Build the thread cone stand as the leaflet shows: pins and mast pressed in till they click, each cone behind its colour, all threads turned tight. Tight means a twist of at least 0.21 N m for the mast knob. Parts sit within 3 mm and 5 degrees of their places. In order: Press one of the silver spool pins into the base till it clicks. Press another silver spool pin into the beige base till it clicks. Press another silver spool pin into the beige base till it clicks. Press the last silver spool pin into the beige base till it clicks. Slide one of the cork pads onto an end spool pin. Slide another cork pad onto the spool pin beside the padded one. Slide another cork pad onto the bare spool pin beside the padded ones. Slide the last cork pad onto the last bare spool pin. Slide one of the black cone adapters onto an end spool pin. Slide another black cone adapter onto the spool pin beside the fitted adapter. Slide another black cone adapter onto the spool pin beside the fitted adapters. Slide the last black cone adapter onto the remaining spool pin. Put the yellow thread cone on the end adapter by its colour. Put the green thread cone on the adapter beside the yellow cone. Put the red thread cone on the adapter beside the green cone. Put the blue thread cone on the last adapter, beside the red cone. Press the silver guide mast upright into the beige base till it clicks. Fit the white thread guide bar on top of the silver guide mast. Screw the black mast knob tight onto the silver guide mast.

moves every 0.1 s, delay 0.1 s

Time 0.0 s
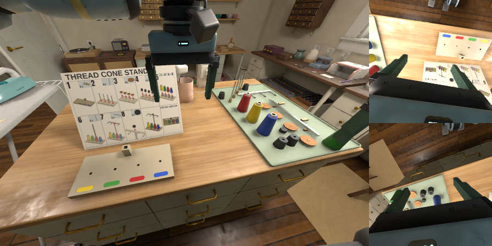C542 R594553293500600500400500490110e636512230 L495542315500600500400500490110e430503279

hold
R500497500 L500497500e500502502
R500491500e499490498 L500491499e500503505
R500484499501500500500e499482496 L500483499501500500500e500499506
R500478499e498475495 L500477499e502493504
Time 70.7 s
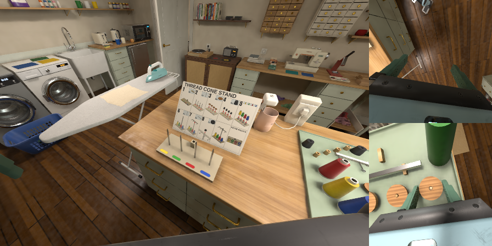C542 R660641238543586473447500415057e634551189 L392570273500600500414500448110e352546216

R500501500500500501490
R500501499500500500490
hold
hold
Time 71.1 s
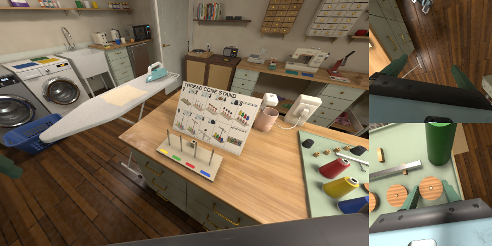C542 R660641239543586473447500415057e635551189 L392570273500600500414500448110e352546216

hold
R500492500
R500481500
R499467502500499500500
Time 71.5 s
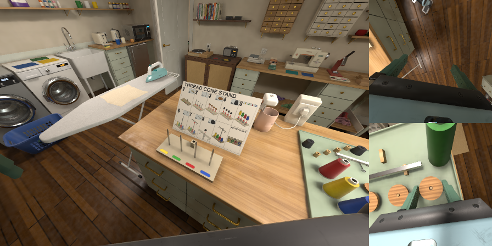C542 R660638238542587473447500415057e634550188 L392570273500600500414500448110e351546216

R497456505e493488487
R492453513500497500500e496492493
R488455523500495500500e502495504
R483464534500493500500e509498517
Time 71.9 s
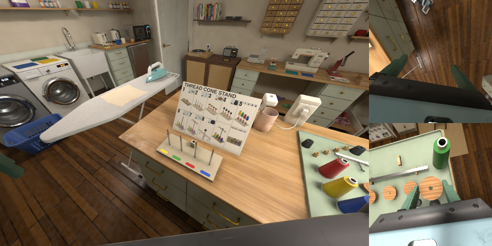C542 R658620243543587476451500413057e632546184 L392570273500600500414500448110e352546216

R478475542499492500500e516502530
R475485547499491500500e520505540
R474492550500490500500e519506547
R473496549500489500500e516506550
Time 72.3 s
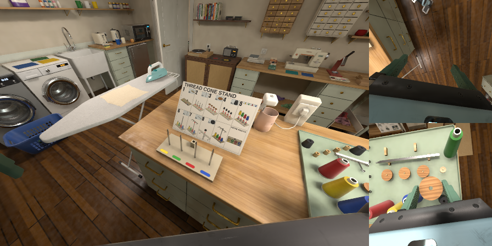C542 R648610262546587481462500407057e638547196 L392570273500600500414500448110e352546216

R472498548500489500500e513506551
R471497548501489500500e509507552
R469498548500489500500
R468499547500490500500
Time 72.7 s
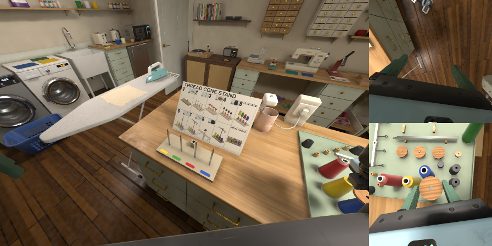C542 R636608283549586489478500402057e643549219 L392570273500600500414500448110e352545216

R467498546501490501500
R466498544501489501500
R465498543500488500500
R463498542500488500500
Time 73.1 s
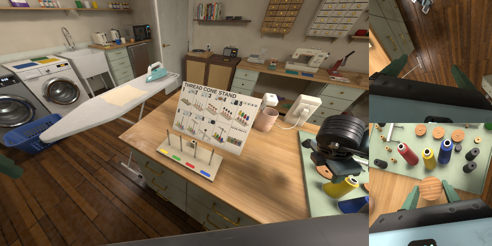C542 R621607303550587497495500400057e642551243 L392570273500600500414500448110e352546216

R461498541500489500500
R459498539500489500500e480501547
R458498537501488500500e477498545
R456497534501488500500
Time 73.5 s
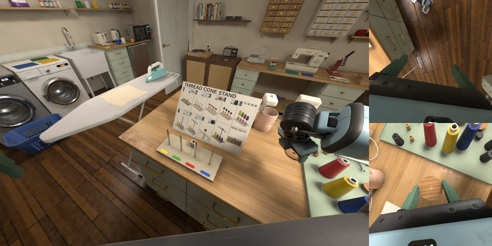C542 R603606321550587506512500401057e635553265 L392570273500600500414500448110e351546216

R454498532500488500500
R452497531500488501500
R451499528500488501500e467495535
R450498525501488500500e465489533
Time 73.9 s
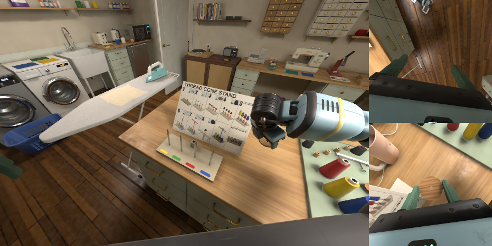C542 R583605335548587515530500405057e622553283 L392570273500600500414500448110e352546216

R449497523501488500500e464490530
R448499520500488500500e462488528
R447497518500489501500e460488525
R446497515500489501500e460494522
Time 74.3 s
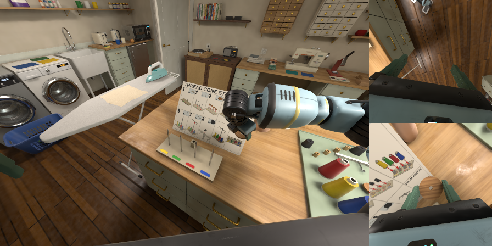C542 R560604345545586523547500412057e606548298 L392570273500600500414500448110e352546216

R446498513500489500500
R446498512500489500500
R445497511501489501500
R444498509501489501500
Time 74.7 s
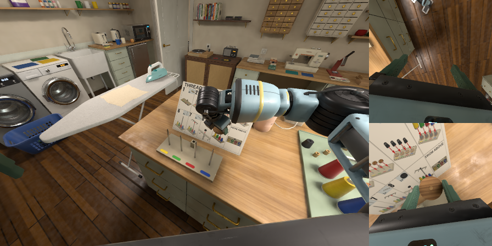C542 R536603351540587530561500420057e587547307 L392570273500600500414500448110e352546216

R444498507500489500500
R444498506500489500500
R444498506500489500500
R444498505501490500500
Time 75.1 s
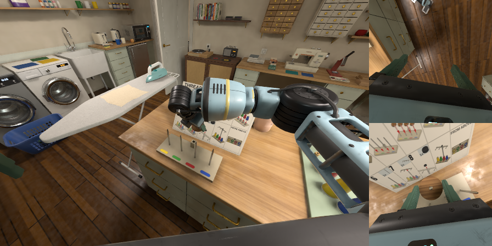C542 R511602355534587536573500432057e567547311 L392570273500600500414500448110e352546216

R444498503501490501500e453497497
R446499502500490501500
R450500503500490501500
R463505502500493500500
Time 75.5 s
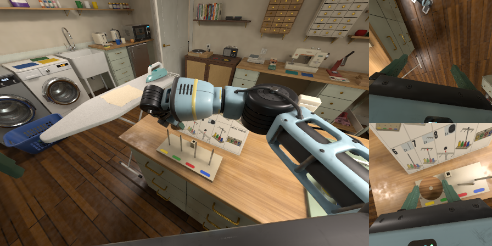C542 R486601357528587541582500443057e546547310 L392570273500600500414500448110e352546216

R477507502501496500500
R490506501
R498503500500499501500
hold
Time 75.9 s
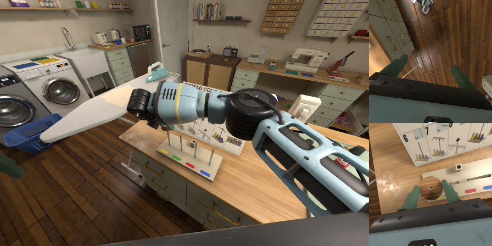C542 R478604357526586543585500448057e535549307 L392570273500600500414500448110e352546216

hold
hold
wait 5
R500504501
R501509501
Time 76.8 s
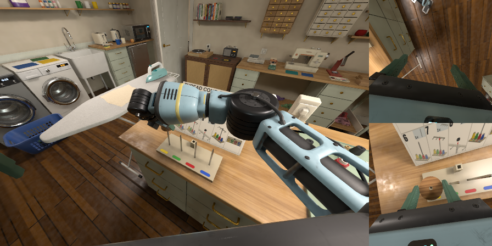C542 R478604357525587543586501448057e536549307 L392570273500600500414500448110e352546216

R501513500
R500514500
R500518500
R500523500
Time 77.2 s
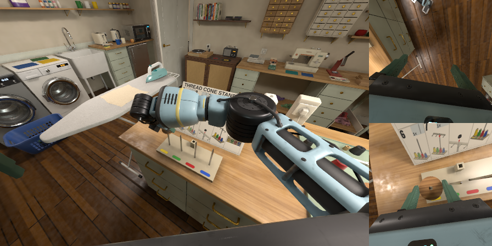C542 R478609357525587543586501448057e535552307 L392570273500600500414500448110e351546216

R500530500
R500535500
R500537500
R500535500
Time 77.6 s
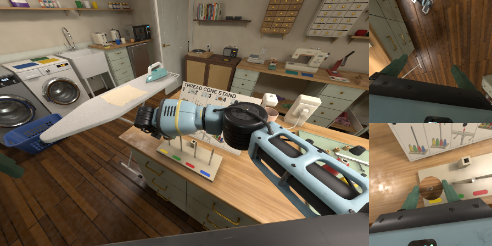C542 R478622357526587543586501448057e534559307 L392570273500600500414500448110e352546216

R500528500
R500520500
R500514500
R500510500500500500511
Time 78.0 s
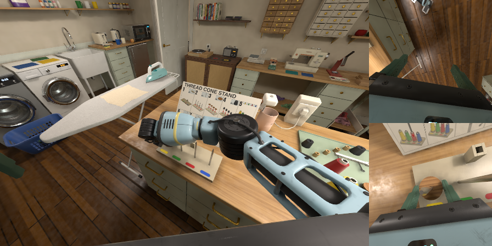C542 R478634358526586543586501448057e532566305 L392570273500600500414500448110e352546216

R500505500
R500502500
hold
hold
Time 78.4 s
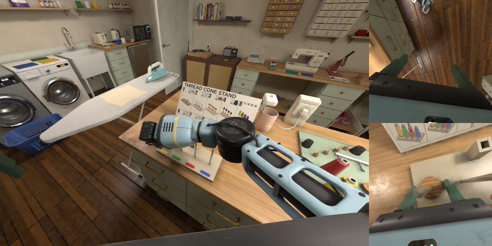C542 R478637358526586543586501448068e531568304 L392570273500600500414500448110e352546216

hold
R500495500
R500488500500500500508
R500475500
R501463500
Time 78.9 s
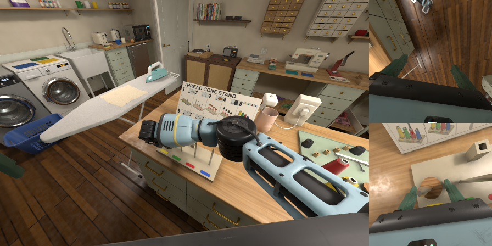C542 R478635358526586543586501448070e532566304 L392570273500600500414500448110e352546216

R502453501
R504450501
R511450499500502500500
R521453498500503499500
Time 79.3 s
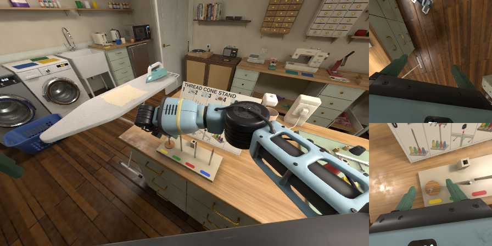C542 R479615358525586543586501448076e536556307 L392570273500600500414500448110e352546216

R535463497500505499500
R545475495499506500500
R551488494499507500500
R554496493500507500500e547493503
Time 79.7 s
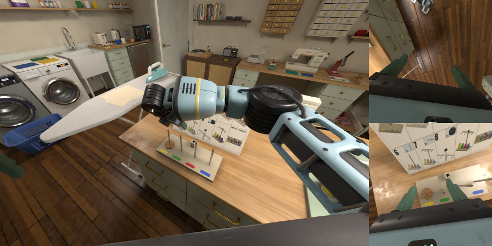C542 R493599356528586542582501443076e551546311 L392570273500600500414500448110e352546216

R555502493500507499500
R555504492500508499500
R554505491499508500500
R554505490499508500500
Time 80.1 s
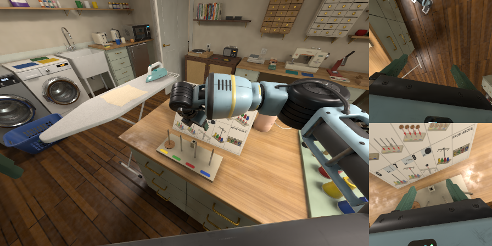C542 R516598352533586539576501434076e572544310 L392570273500600500414500448110e352546216

R554504489500508500500
R553504488500507499500
R553504487499507499500e543499482
R552504486499508500500e542498479
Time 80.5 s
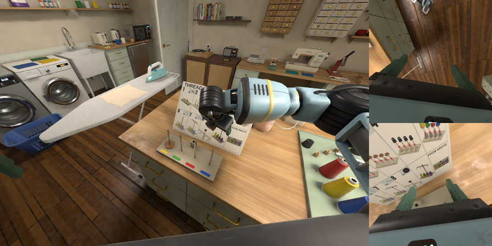C542 R540600347537586535568501426076e592545305 L392570273500600500414500448110e351546216

R552504485500508500500e541501476
R552504483500507500500e539502473
R551504481499507500500
R550503480500508500500
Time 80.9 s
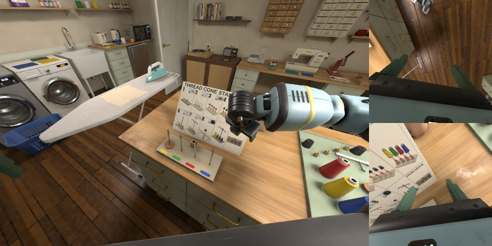C542 R563602340540587530559501419076e611545294 L392570273500600500414500448110e352546216

R549504479500508499500
R549504478499508499500
R549504476499508500500
R548504474500507500500
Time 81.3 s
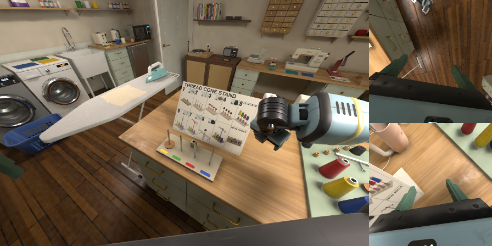C542 R585603331543587525549500413076e627547278 L392570273500600500414500448110e352546216

R546504472500507499500
R546503471500508499500
R545503471500508500500
R544503470499507500500
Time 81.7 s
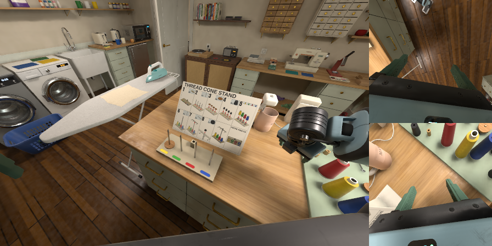C542 R606605319546587520539500408076e638550258 L392570273500600500414500448110e351546216

R543504468499507500500
R542504466500508500500
R542503465500508499500e505507448
R541503465500507499500
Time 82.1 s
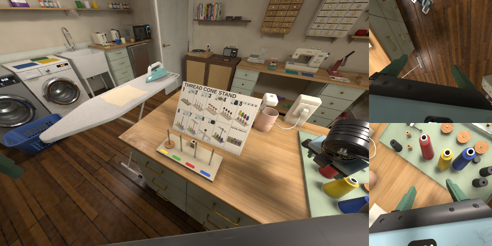C542 R626607304548587514528500404076e644551235 L392570273500600500414500448110e351546216

R540503465500507500500
R540503463500508500500
R539504463500507500500e490504455
R538504463499507500500e489503457
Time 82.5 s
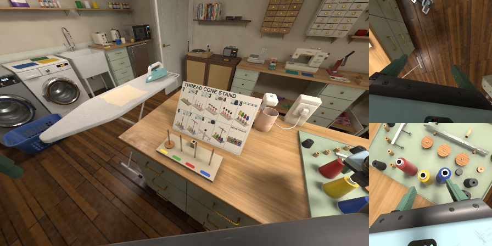C542 R644608288549587509517500401076e642554212 L392570273500600500414500448110e351546216

R538505462499507500500e487502460
R537508462500507499500e486501463
R535516464500507499500e487502470
R531524467500506500500e488503476
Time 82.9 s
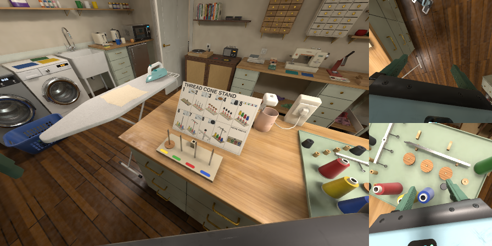C542 R660611272550587503506500400076e637555194 L392570273500600500414500448110e352546216

R525533474500504500500e492504486
R517537483500503500500e497505495
R508532491
R503523497
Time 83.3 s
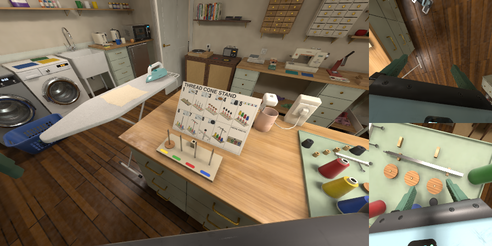C542 R672625260550587499499500400076e633557187 L392570273500600500414500448110e352546216

R500512500
hold
hold
hold
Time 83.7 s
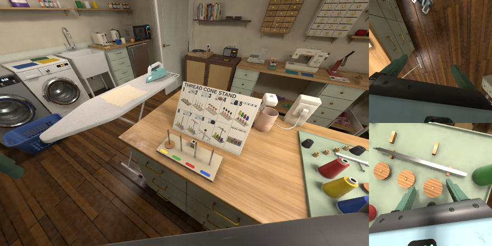C542 R672632259550587499499500400076e634558188 L392570273500600500414500448110e352546216

hold
R500508499500501500500
R500517498
R500521499e501508504
R499520499501500500460
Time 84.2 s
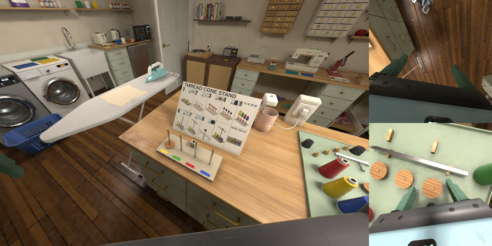C542 R672635259550587499498500400076e634558189 L392570273500600500414500448110e352546216

R499513500501500500460
R500505500500500500460
R500501500500500500460
R500501499500500500490
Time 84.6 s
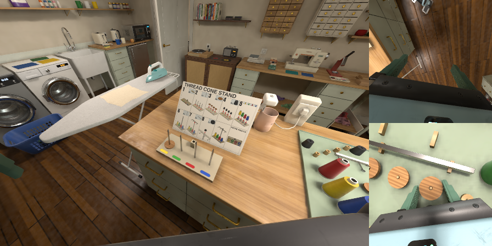C542 R672641259550587499498500400057e634560190 L392570273500600500414500448110e352546216

R500501499500500500490
R500501499500500500490
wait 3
R500492500
R500481500
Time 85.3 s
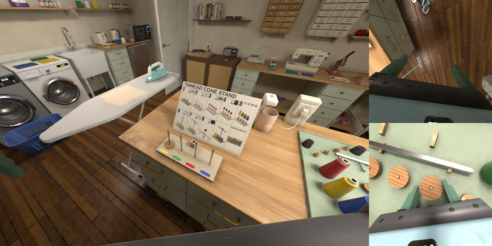C542 R672641259550586499498500400056e634560190 L392570273500600500414500448110e352546216

R499467501
R496457504e497490493
R491453511499498500500e499493497
R484455518499497500500e503495504
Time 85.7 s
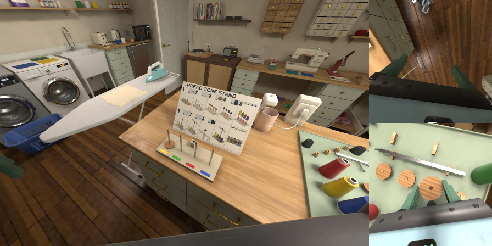C542 R671627259550587500498501400056e633556187 L392570273500600500414500448110e352546216

R476463527500495500500e508495515
R470473535500493500500e512497524
R465486538500493500500e514499533
R463494540500493500500e515500538
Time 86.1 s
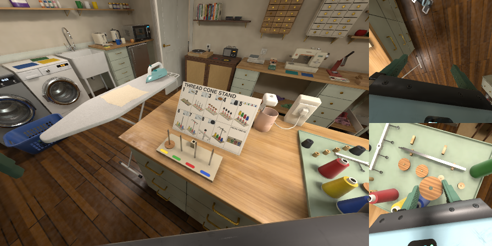C542 R661611271550587503506500400056e636555193 L392570273500600500414500448110e352546216

R462496540500492500500e514499542
R461497540500492501500e512499546
R460499539500492501500
R459499538500491500500
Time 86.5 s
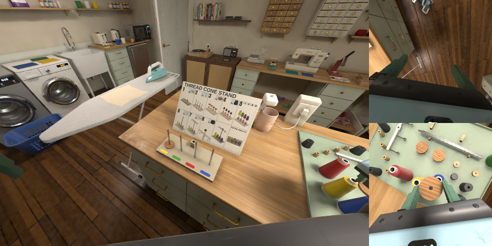C542 R644608288549587509517500402056e642554211 L392570273500600500414500448110e351546216

R459499536500491500500
R458498535500492500500
R457498534500492501500
R456498534500492501500
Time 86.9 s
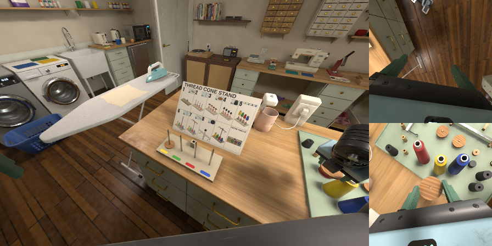C542 R626608304548587515530500405056e644552234 L392570273500600500414500448110e352546216

R454498532501492500500
R453498530501491500500
R453497528500491500500e481493549
R452498527500491501500e477492548
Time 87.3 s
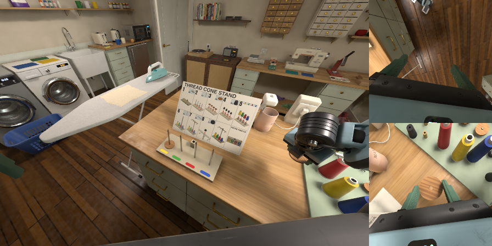C542 R606607319546586521542500409056e638550257 L392570273500600500414500448110e352546216

R451497525500491501500
R450498523500492500500
R449497522500492500500
R448498519500492501500
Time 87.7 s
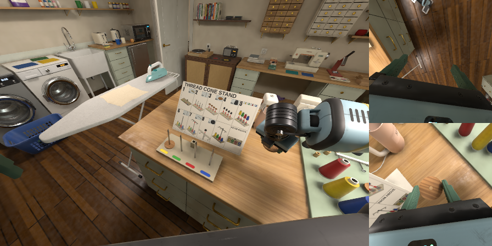C542 R584605330542587526553500415056e627547278 L392570273500600500414500448110e352545216

R447498517500491501500e463495535
R447498516500491500500
R447497514501492500500
R446499512500492501500
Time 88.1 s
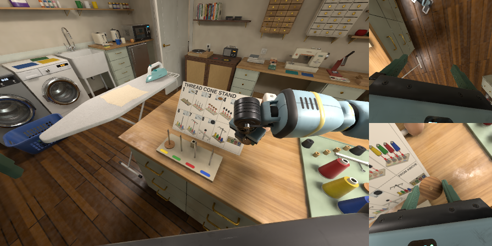C542 R561604338539587531564500423056e611546294 L392570273500600500414500448110e351546216

R446497511500491501500
R446497510500491500500e456497521
R446498509501492500500e455496518
R445498508501492500500e454498515
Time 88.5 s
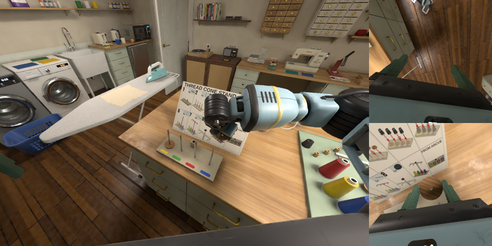C542 R537603343534587536573499432056e592546305 L392570273500600500414500448110e351546216

R445497507500492501500e454500511
R445498507500492501500e454501508
R447499506500492501500e455500505
R452502504500493500500
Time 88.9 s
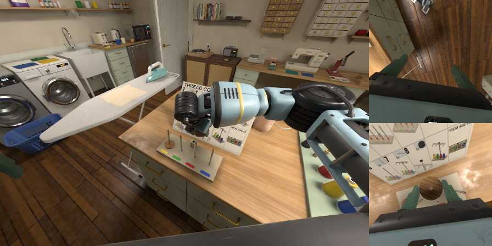C542 R512602347529587540581500441056e571546310 L392570273500600500414500448110e352546216

R464504504501495500500
R477508502500496501500
R490506501500498501500
hold
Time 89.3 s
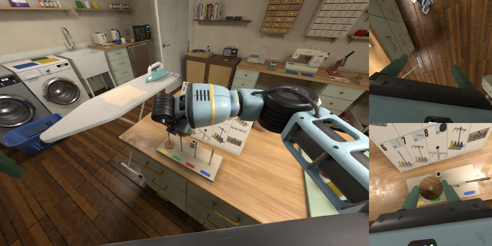C542 R496604349526587542585500448056e557548311 L392570273500600500414500448110e352546216

hold
hold
hold
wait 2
R497503497
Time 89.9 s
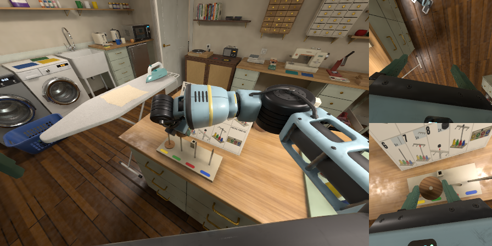C542 R495605349525587542585500448056e556548311 L392570273500600500414500448110e352546216

R494507494
R495511496
R498514499
R501519500
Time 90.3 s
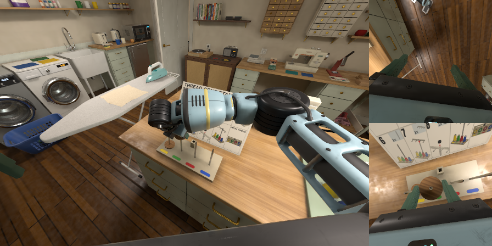C542 R494608347526587542585500448056e555550311 L392570273500600500414500448110e352546216

R501523500
R501530500
R500535500
R501537500
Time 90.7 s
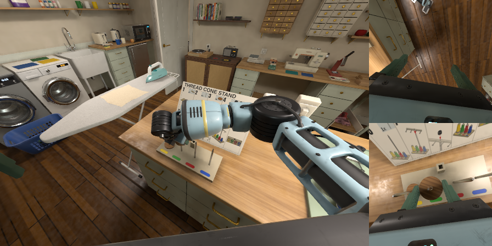C542 R494620347526587542585500448056e554555311 L392570273500600500414500448110e352546216

R501534500
R501528499
R500521500
R500515500
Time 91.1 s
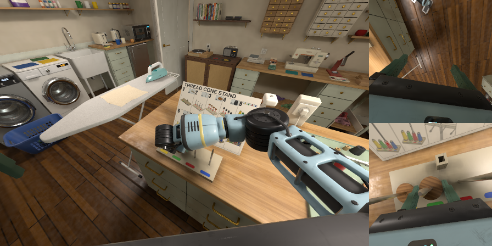C542 R494634347526587542585500448056e552564310 L392570273500600500414500448110e351546216

R500510500500499500512
hold
R500501500
hold
